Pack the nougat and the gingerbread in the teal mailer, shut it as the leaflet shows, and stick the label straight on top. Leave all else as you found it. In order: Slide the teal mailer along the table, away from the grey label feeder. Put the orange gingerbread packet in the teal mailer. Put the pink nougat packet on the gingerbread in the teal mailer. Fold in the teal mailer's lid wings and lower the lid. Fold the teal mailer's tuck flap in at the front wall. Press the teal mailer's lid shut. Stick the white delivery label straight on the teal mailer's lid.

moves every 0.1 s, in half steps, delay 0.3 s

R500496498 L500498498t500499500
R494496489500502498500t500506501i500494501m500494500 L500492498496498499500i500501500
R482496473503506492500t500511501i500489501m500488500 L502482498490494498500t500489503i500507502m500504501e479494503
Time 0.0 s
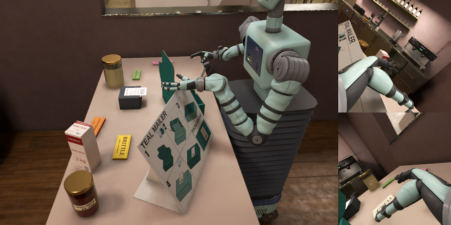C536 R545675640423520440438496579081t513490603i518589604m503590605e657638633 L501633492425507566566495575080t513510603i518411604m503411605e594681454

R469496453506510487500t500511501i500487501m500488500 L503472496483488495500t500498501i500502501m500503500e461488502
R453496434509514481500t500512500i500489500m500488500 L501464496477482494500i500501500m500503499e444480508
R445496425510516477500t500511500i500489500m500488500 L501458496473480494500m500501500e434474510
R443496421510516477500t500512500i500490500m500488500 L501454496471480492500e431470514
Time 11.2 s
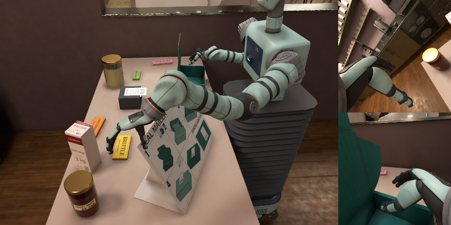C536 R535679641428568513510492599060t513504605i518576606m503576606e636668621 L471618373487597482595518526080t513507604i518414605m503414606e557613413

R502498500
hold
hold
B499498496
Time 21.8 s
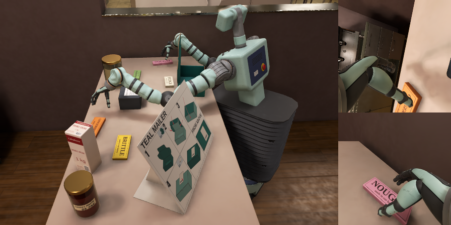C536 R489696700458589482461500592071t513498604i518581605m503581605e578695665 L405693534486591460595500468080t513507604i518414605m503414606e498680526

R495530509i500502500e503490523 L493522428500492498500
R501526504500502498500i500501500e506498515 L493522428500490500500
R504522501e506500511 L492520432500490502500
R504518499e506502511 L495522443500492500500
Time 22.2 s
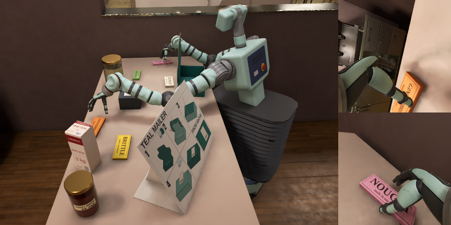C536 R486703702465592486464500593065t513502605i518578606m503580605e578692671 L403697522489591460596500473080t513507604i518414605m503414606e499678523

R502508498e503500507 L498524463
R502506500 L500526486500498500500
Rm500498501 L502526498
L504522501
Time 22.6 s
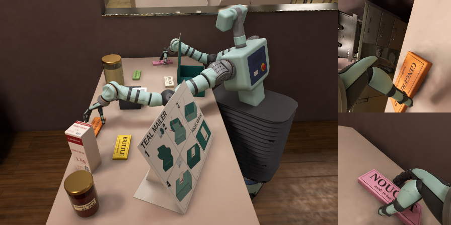C536 R486708703465593487465500594068t513499605i518579606m504580605e579693673 L400703507492591460598499480080t513507604i518414605m503414606e498675521

Rm499499501 L504510503
Rm499499501
hold
Rt500502500i500498500m499496501 Lt500497500i501505500m500502499
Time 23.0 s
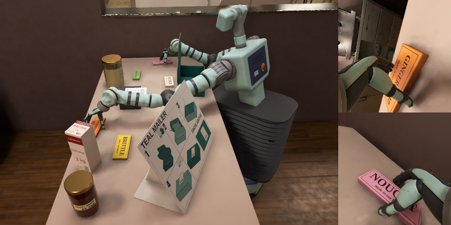C536 R486708703465593488465499594068t513499605i518579606m504580605e580693674 L400709505493591460598499480080t513507604i518414605m503414606e498676522

Rt500507500i500493500m499491501 Lt500491500i501510500m500507499
Rt500511500i500489500m499487501 Lt500488500i501514501m500511500
Rt500511500i500489500 Lt500489500i501508501m500512500
Rt500501500i500496500m499488500 L504500499t500499500i501508501m500505500
Rt500499500m499500500 Lt500503500m500499500
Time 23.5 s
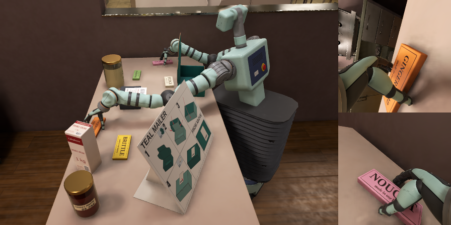C536 R486708703465593488465499594064t513501605i518576606m504579605e580693674 L400709505492591460598500481074t513503605i517416604m503417605e498676522

Rt500505500i500496500m499500500 Lm500499500
R503504496t501512499i500493499m499498500
Rt501513499i500492499m499496500 Li500506500
Rt501513499i499490499m499493500
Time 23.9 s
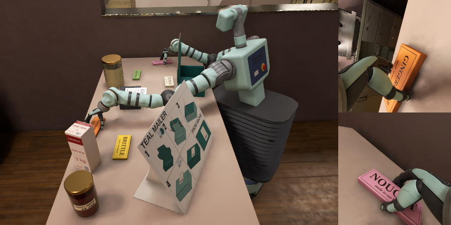C536 R486708703465593488465499594053t513507605i518569606m504574605e580693674 L400709505492591460598500480062t513498605i517422605m503424605e498676522

Ri499489499m499492501 Lt500499500i501502500m500501500
Ri499488499 Lt500493500i501505501m500503500
Rt501512498m499493500 Lt500488500i501509501m500505500
Lt500485500i500511501m500505500
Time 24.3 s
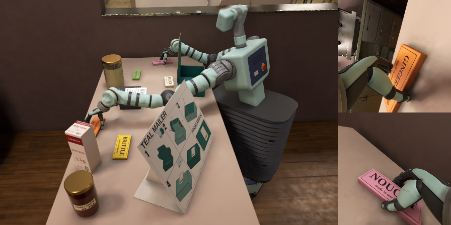C536 R486708703465593488465499594049t512510605i518569605m504575604e580693674 L400709505492591460598500480063t513499605i517424605m503424605e498676522

Lt500488500i500512500m500506499
Lt500488500i500513500m500507499
hold
Li501512500
hold
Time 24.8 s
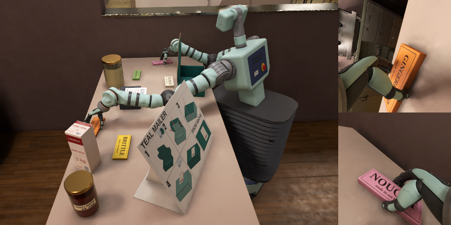C536 R486708703465593488465499594047t512511604i518569606m504572604e580693674 L400709505492591460598500480057t513495605i517424605m503425605e498676522

R502500498 L504498499
R502484498e497486508 L504482499
R504464499e497480518 L506462503
R520444501501494504500e509488532 L513440520500506502500
R540438504505486507500e528500545 L522432540502512502500
R556444504509478509500t503513499i500488498e545514551 L529436563502516502500t500486499i500509500m500505500
R568458506511472510500e556530545 L532448580503520505500
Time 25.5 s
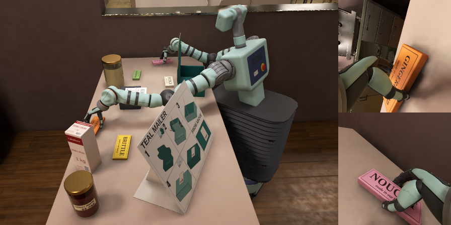C536 R486705703465593487465500594045t512511604i518568606m503569604e579691675 L400706505493591460598499480057t513496605i518426605m503426605e498675522

R574466507511470510500e561538538 L533456588503524505500
R574466507512470512500e563534536 L535458588503526505500
R574466507512470512500e564528534 L535458588503524505500
R574464507510470512500e564520532 L535454588505524505500
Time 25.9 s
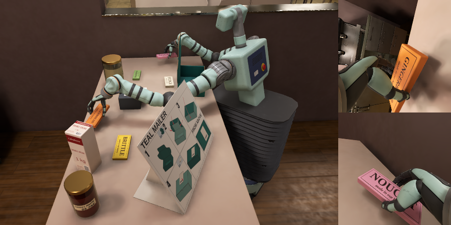C536 R496694704461591488452491587045t512510604i518568605m503568604e589695685 L404693518485591462595502469056t513496605i518427605m503427605e501678519

R573464509512472512500e566516532 L535454588506526503500
R574464507512472512500 L535456588504526503500
R572468507510472512500 L533456588503524505500t502487500i498510500m501502500
R568470508510474512500 L533454588503524505500
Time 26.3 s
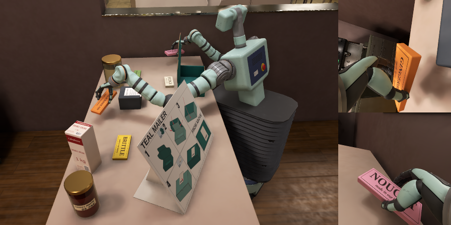C536 R512687705456589487435479573045t513510604i518568605m503568604e603702693 L411684538475591468587507452055t513495605i519426606m503429605e501681519

R553474508509478509500 L533456588506526503500
R536480505505486505500 L533456588505526505500
R520488503502492502500 L533456588503524505500
L533456588504524503500e480488541
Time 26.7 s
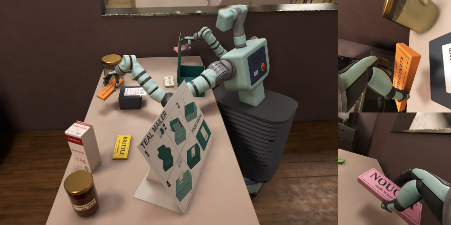C536 R527681707451586485424467556045t513510604i518568605m503568604e618704699 L417675557467591475577510437055t514495605i518426606m503429605e499680523

R504498501500500500500 L533456586505526505500e481490544
L530458579505524505500e483488542
R502496498 L525464560504518503500
L520476541502512502500
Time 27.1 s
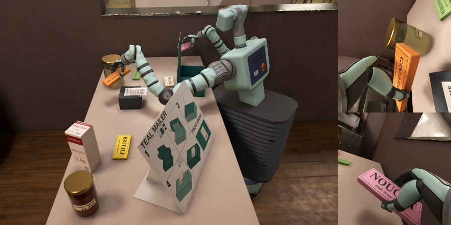C536 R531679707450585484421463550045t513510604i518568605m503568604e622704701 L424666576461591484564514424055t514495605i518425606m503429605e496677529

L511486520
L505492505502502500500
L502496500t499487500
hold
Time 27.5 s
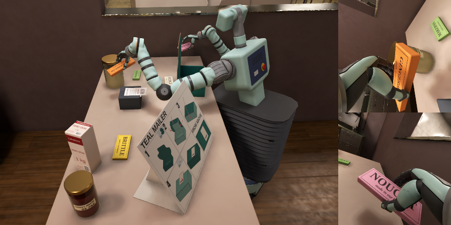C536 R531679707450585484421464550045t513510604i518568605m503568604e622704701 L429660591457590491552517416055t514495605i518425606m503429605e493675536

hold
hold
Rt501513499m501500500
R502496500 L502496498
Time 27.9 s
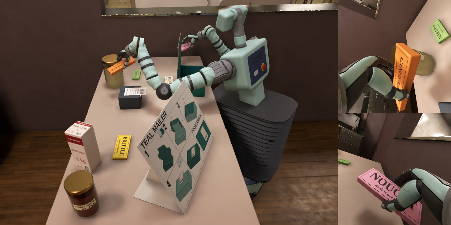C536 R531679707450585484421464550045t513510604i518568605m503568604e622704701 L429659591457590492551518416055t513495605i518425606m503429605e493674536

hold
hold
hold
B498497503
B494486511
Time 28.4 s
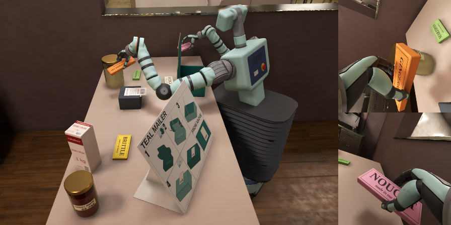C536 R531679707450585484421464550046t512510605i518568605m504568604e622704701 L428660591457590492551518416055t513495605i518425606m503429605e493674536

B488473522
B483461532
B480452538
B479448541
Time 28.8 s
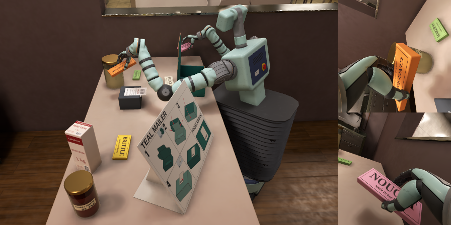C536 R531679706451586483420464548046t512510605i518568605m504568604e623704702 L431661588457590492553518417055t513495605i518425606m503429605e496674535

Lt501487499i498511499m501502500 B479451540
B482457535
B486467527
B491481516
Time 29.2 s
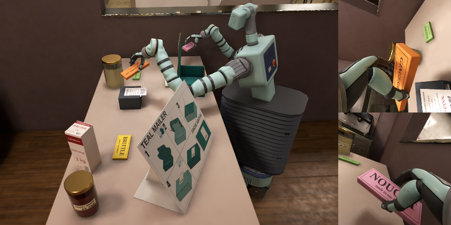C536 R538678706453585477415463538046t512510605i518568605m504568604e628704711 L453659577458590486563518424055t513495605i518425606m503429605e520674531

B495493508
B491494514
L499500494 B481486531
B471478547
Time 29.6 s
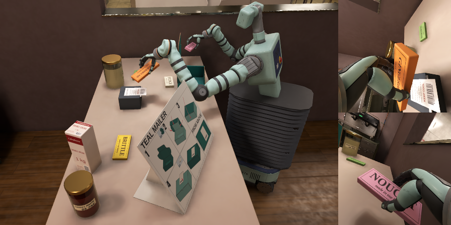C536 R541679706454585473413463532046t512510605i518568605m504568604e631704718 L466659572459590483568518429055t513495605i517426605m503429605e539674530

Rt503514499i499489499m499499500 B464473557
B461471560
B464473556
B471478546
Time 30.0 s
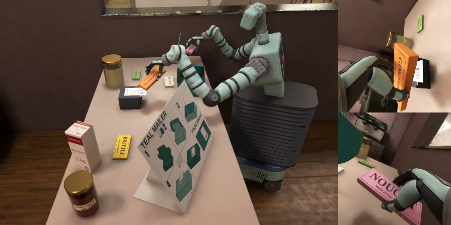C536 R541679694458585469410464522046t512510605i518568605m504568604e630704717 L481660551461590479575518437055t513495605i517426605m503429605e555674521

B481486531
B492494513
hold
Rt501513498i500488498
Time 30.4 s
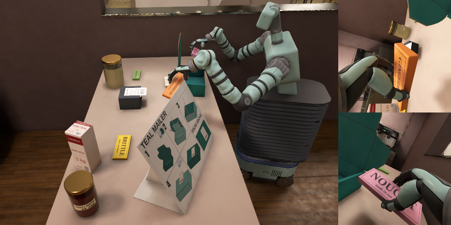C536 R547678678463585463407463508045t513511605i518568605m503568605e630704714 L510659528465590473584518449055t513495605i517426605m503429605e589674509

hold
hold
hold
hold
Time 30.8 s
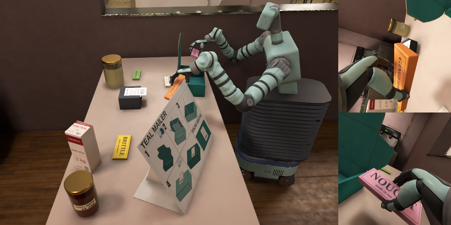C536 R546679677464585462407464507045t513510605i518568605m503568605e630704713 L510660526466590473585517450055t513495605i517426605m503429605e593675508

hold
hold
hold
R502496502501498494500 L517500519498500500500
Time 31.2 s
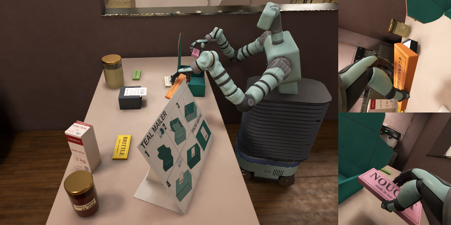C536 R547679677464585462407463507045t513510605i518568605m503568605e630704714 L511660526465590473585518450055t513495605i517426605m503429605e594674508

R499496506502496486500 L531508537496498499500
R495496509503494478500 L544514557494496501500
R492496511504494472500 L556520571494496499500
R492496511505492468500 L563524578494496499500e502512502
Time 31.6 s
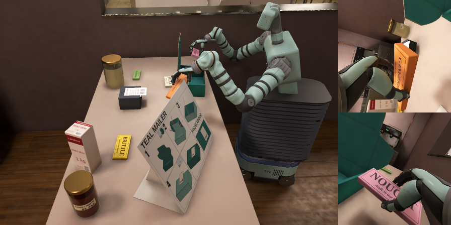C536 R547679677467587462406467506045t513510605i518568605m503568605e630703714 L513661529466590472585517450055t513495605i517426605m503429605e594675507

R492496511505492470500 L565524581492496499500e495508507
R495496509503494478500 L562524584492496499500e486496512
R497494508502496486500 L558520586492496499500e477486521
R499496504501498492500 L551518591492496497500e465482533
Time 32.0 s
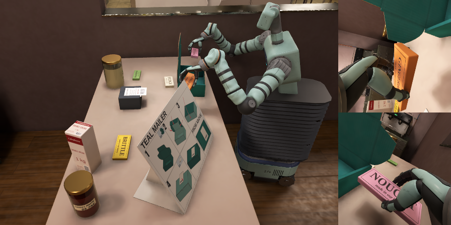C536 R545679679489593464401488500045t513510605i518568605m503568605e623693718 L525666544466588466587515452055t513495605i517426605m503429605e596677506

Rt500513499i499488499m501499500 L544516596492496497500e454478550
R504496501 L533512600492496499500e446476565
L523508605492496499500e441458572
L514504607492496499500e442436576
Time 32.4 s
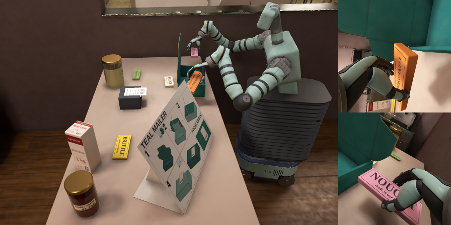C536 R544679680499594465400498497045t513510605i518568605m503568605e620687719 L536672563469585459588510454055t513495605i517426605m503429605e592675510

L506502606494496499500e451426582
L500498605494496499500e458426591
Rt503513498 L498500603494496499500e467440598
L497512597494498499500e477462598
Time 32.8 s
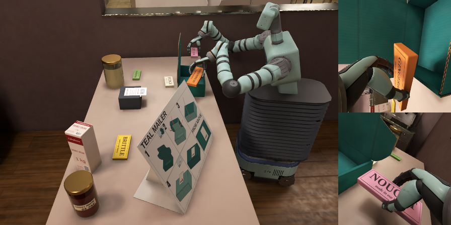C536 R544680680499594465400498497045t511510605i518568605m504568605e620687719 L540674586471582451590507457055t513495605i517426605m503429605e579664525

L495526584496498499500e487492587
L496550556
L497568530
L498578514
